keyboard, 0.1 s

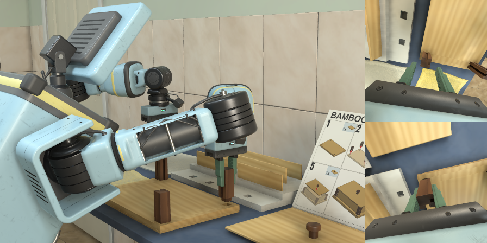R 111 412 1421, 0 100 -1, -82 0 -57, 30. L -78 357 1691, 1 100 0, -82 0 -57, 50. Base. Camera 503, 0 17 99, 100 2 0

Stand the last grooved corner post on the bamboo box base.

R> f1 x30
